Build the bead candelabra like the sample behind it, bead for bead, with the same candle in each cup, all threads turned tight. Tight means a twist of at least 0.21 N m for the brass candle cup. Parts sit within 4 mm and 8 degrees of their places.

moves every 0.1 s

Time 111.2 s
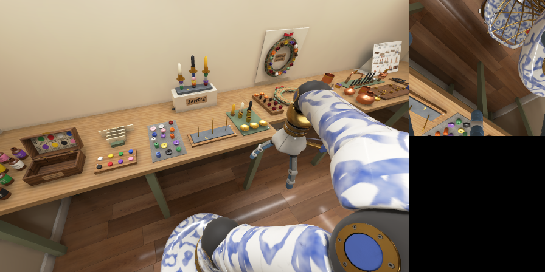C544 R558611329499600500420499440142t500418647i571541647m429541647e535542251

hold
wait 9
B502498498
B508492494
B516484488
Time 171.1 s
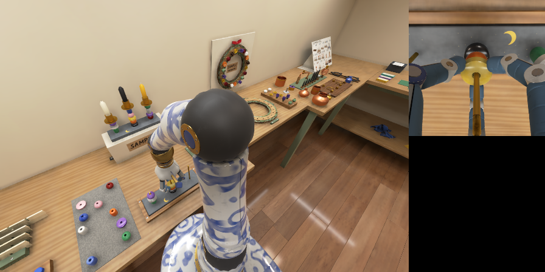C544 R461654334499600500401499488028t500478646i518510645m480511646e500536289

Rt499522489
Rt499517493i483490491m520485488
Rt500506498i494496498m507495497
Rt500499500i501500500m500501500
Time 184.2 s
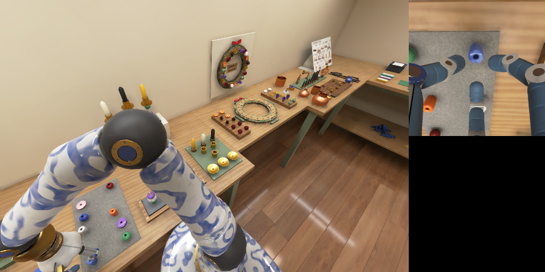C544 R403653271500600500401500488031t500476647i521511646m479512646e468546293

hold
hold
R499507501
R498515501
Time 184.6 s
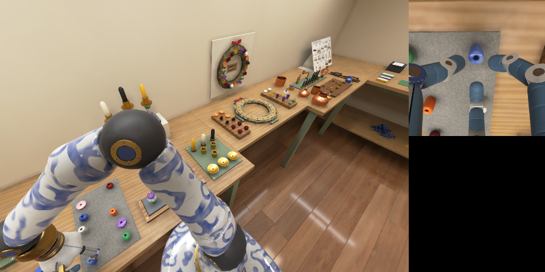C544 R403654272500600500401500488031t500476647i521511646m479512646e468547293

R498522501
R500525500
R500522500
R500514500
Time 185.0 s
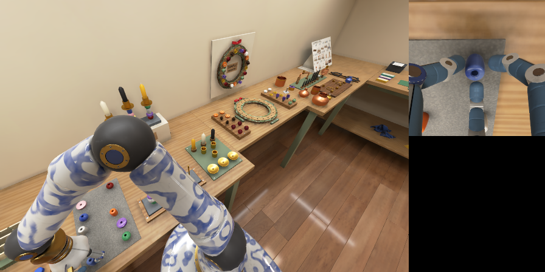C544 R403664272500600500401500488031t500476647i521512646m479512646e462550295

R501506500
R501502500
R500500500
Rt500503500i498499500m502499500
Rt500506500i496498500m504498500
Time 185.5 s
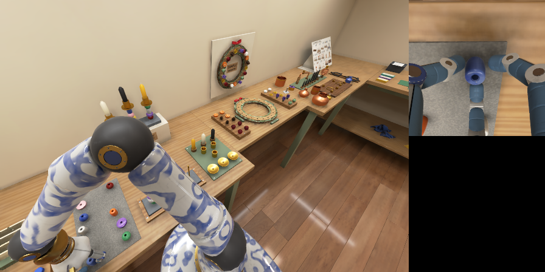C544 R403665272500600500401500488031t500477647i520511647m480511646e461551295

Ri496498500m504498500
Rt500506500i496498500m504498500
Rt500506500i496498500m504498500
Rt500501500i499500500m502499500
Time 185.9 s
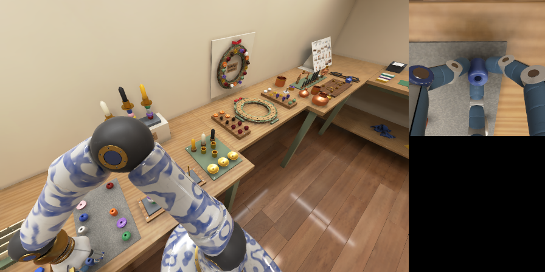C544 R403665272499600500401499488021t500483647i517510647m483510647e462551295

Rt500511494i485491492m514492492
Rt500522486i472483480m528484480
Rt500530479i464479469m536479469
Rm534480471
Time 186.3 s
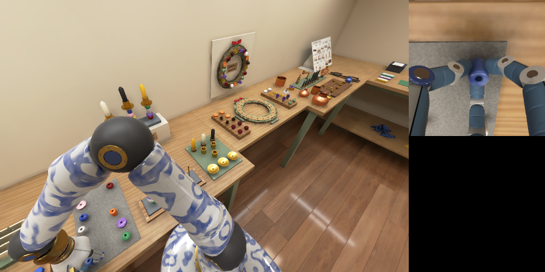C544 R403665272499600500401500488017t500486646i515510646m486509645e461551295

Rt500528482i465478470m533480472
Rt500525484i468479473m531482475
Rt500519489i474482481m525485483
R500498500m525486483
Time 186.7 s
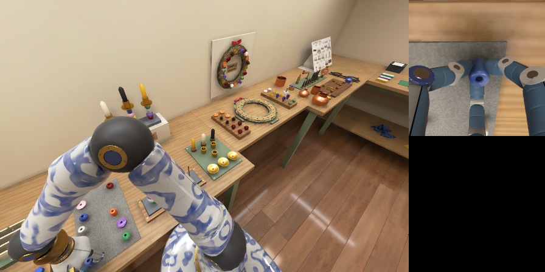C544 R403665272500600500401500488017t500486645i515510646m486509645e461551295

R500492500i474482481
R502484502
R509478510
R517476519
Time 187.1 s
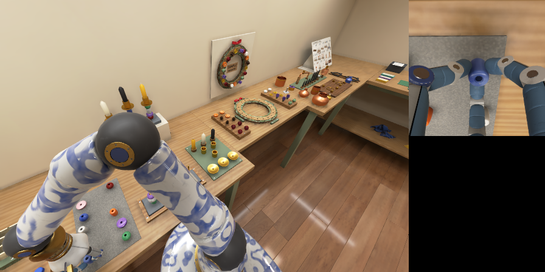C544 R404661273499600500401499488017t500485646i515510646m486509645e466548294

R525477528t500521488i473481479m526485482
R531480534t500524486i470480475m529483478
R533481536t500527483i467478471m532482474
R534481536t500528481i465478469m533481472
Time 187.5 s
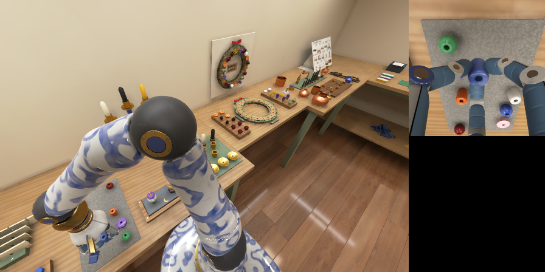C544 R417650287499600500401499488016t500485646i515509646m486508645e483540293

R534480537t500528482
R534480538
R534481537
R534481537
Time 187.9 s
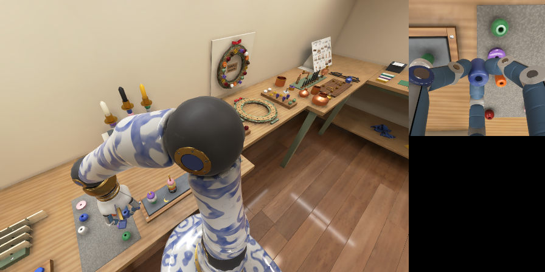C544 R430643301499600500401499488016t500485646i515509646m486508645e497535282

R534480537
R534480538
R534481537
R534480537501500499500i466477469m533482473
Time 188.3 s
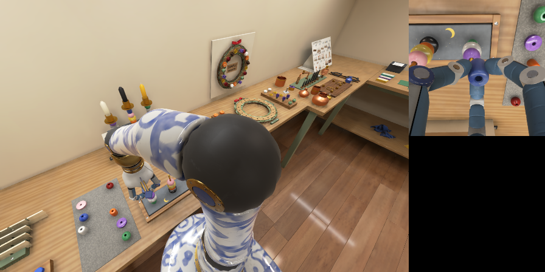C544 R444635317498600499401498488016t500485646i515510646m486508645e503534272

R533481536
R531483534
R524486527
R515491517
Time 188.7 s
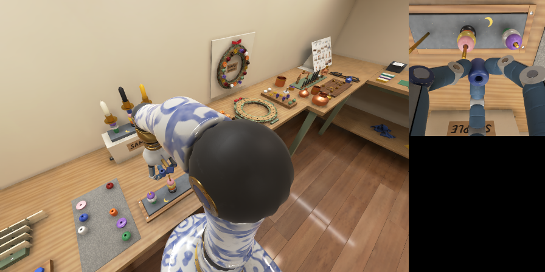C544 R459626332498600500401498488016t500485646i515509646m486508645e504534271

R508496509
hold
hold
hold
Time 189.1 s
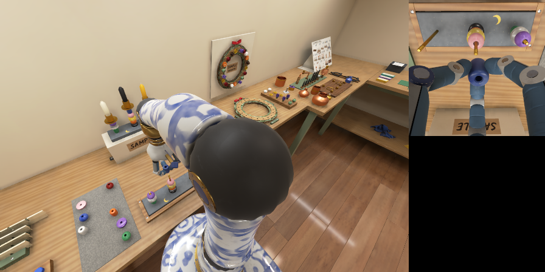C544 R461625334499600500401499488016t500485646i515509646m486508645e504534271

R501505500
R502511500
R502514500
R501514500
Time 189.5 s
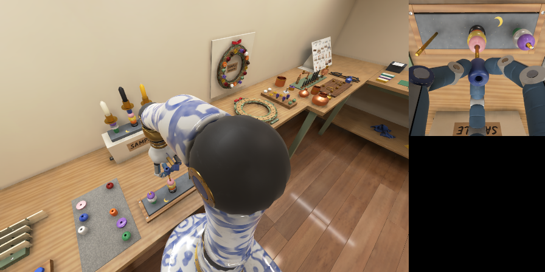C544 R461628334499600500401499488016t500485646i515509646m486508645e504534273

R500513500
R500513500
R500518500
R500522500
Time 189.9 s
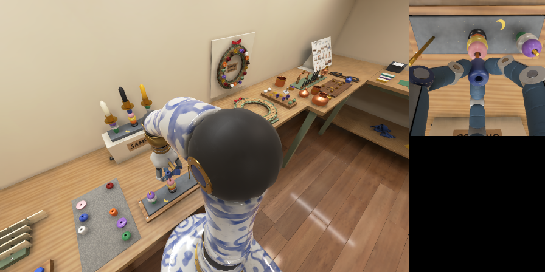C544 R462636334499600500401499488016t500485646i515509646m486508645e503534276

R500518500
R500512500
hold
Ri466476468
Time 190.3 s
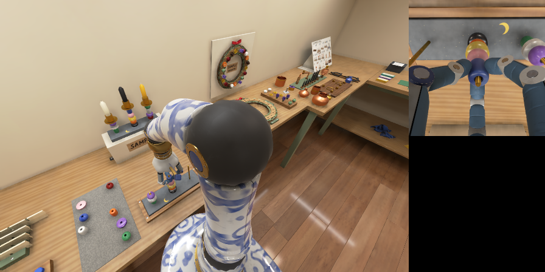C544 R462642334499600500401499488016t500485646i515509646m486508645e503534280

hold
R500500500
Rt500522487i472481478m526485482
Rt500508496i489493494m509495495
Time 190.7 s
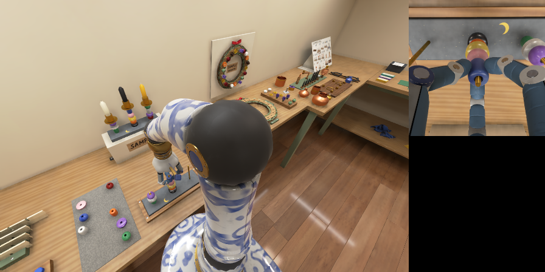C544 R462642334499600500401499488017t500485646i515509646m486509645e503534280

Rt500499500i500501500m499500500
Rt500499500i501501500m499501500
Rt500499500i501500500m499501500
Rt500498500i501500500m499501500
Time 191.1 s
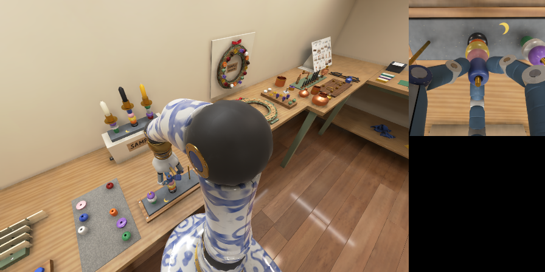C544 R462642334499600500401499488022t500482646i518510647m484510646e503534280

Rt500495500i503501500m497502500
Rt500494500i504502500m496502500
Ri503501500
Ri501501500m498501501
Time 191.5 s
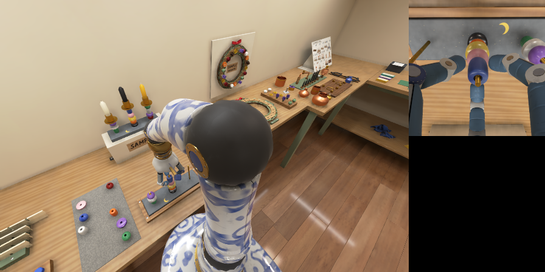C544 R462642334499600500401499488031t500476646i521512647m480512646e503534280

R500499500
R500493500
R500485500
R500477500
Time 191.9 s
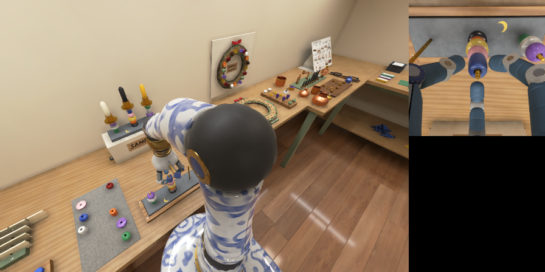C544 R462637334499600500401499488032t500476646i521512647m480512647e503534278

R496473500t500497500i503501500m497501500
R482481501
R466492503
R457504504
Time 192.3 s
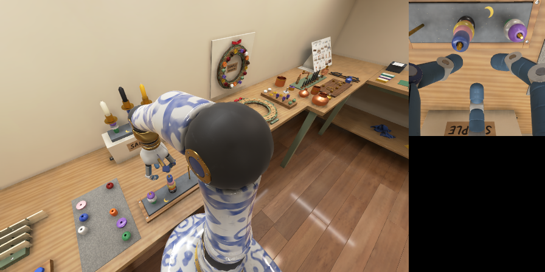C544 R452631335500600500401500488037t500473646i523513647m477513647e502534279

R453512503
R452516503e484510544
R452517504
R452518504
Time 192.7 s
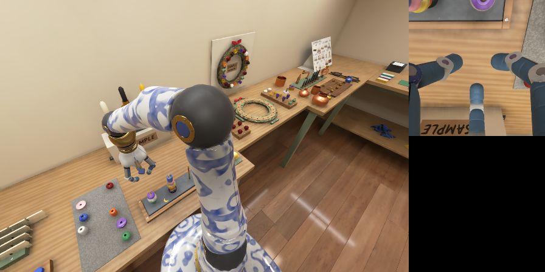C544 R434636337500600500401500488038t500473646i523513647m477513647e495538297

R451518503
R452518503
R452518503
R453518503
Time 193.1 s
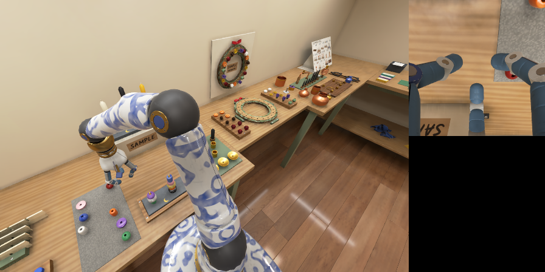C544 R411645338500600500401500488038t500473646i523513647m477513647e481547311

R453518503
R454518503
R457517503
R467513503
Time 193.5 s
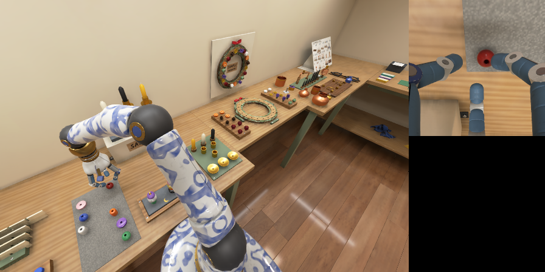C544 R392652339501600500401500488038t500473646i523513647m477513647e466560317

R479508502
R490503501
hold
hold
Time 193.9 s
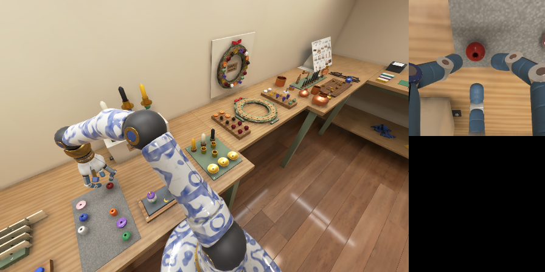C544 R388653340500600500401500488038t500473646i523513647m477513647e461564318

hold
R500507500
R500516500
R500524500
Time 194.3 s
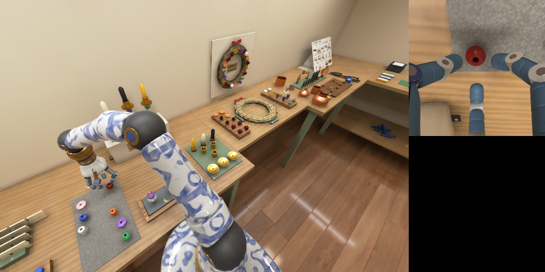C544 R388658340500600500401500488038t500473646i523513647m477513647e461565319

R500527500
R500522500
R500514500
R501507500
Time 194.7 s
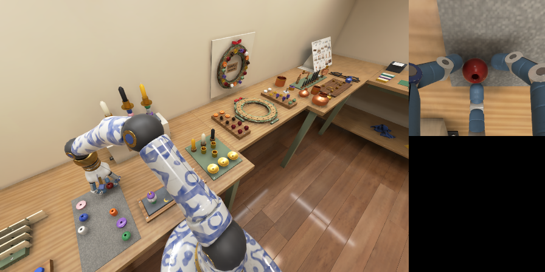C544 R388666340500600500401500488038t500473646i523513647m477513647e458568320

hold
R500500500
Rt500502500i497499500m503498500
Rt500504500i495498500m505497500
Rt500504500
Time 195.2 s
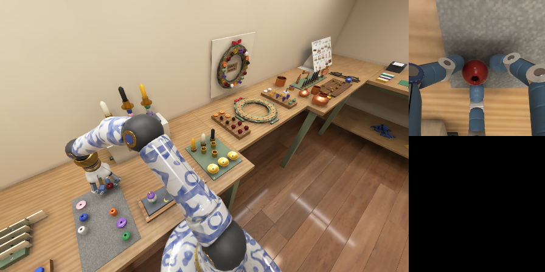C544 R388667340500600500401500488031t500476646i520512647m480511647e458568320

Rt500504500i496497500m505497500
Rt500504500i496497500m505497500
Rt500504500i496497500m503499500
Rt500505498i492496496m508495496
